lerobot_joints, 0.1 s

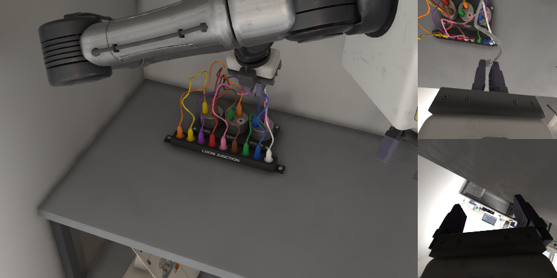R joints -31 5 -14 124 41 -103 32, 125 -67 983, -36 61 -71, -31 -79 -53, 94. L joints 53 60 -91 140 38 -69 45, 323 188 1109, 26 -22 -94, -65 -76 0, 11. Torso joints 682. Base. Camera -582 568 1827, 71 -22 -66, -29 -96 0
{"right_j1.pos": -31.2, "right_j2.pos": 4.7, "right_j3.pos": -14.5, "right_j4.pos": 123.6, "right_j5.pos": 40.7, "right_j6.pos": -102.5, "right_j7.pos": 32.4, "right_grip.pos": 100, "left_j1.pos": 52.6, "left_j2.pos": 59.6, "left_j3.pos": -91.0, "left_j4.pos": 139.6, "left_j5.pos": 38.0, "left_j6.pos": -68.8, "left_j7.pos": 45.0, "left_grip.pos": 12, "t1.pos": 681.7, "forward.pos": 0.0, "left.pos": 0.0, "turn_left.pos": 0.0}

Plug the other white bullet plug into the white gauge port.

{"right_j1.pos": -31.2, "right_j2.pos": 4.8, "right_j3.pos": -14.5, "right_j4.pos": 123.6, "right_j5.pos": 40.7, "right_j6.pos": -102.6, "right_j7.pos": 32.4, "right_grip.pos": 100, "left_j1.pos": 52.9, "left_j2.pos": 56.9, "left_j3.pos": -88.6, "left_j4.pos": 131.1, "left_j5.pos": 39.7, "left_j6.pos": -64.6, "left_j7.pos": 43.9, "left_grip.pos": 0, "t1.pos": 681.5, "forward.pos": 0.0, "left.pos": 0.1, "turn_left.pos": 0.0}
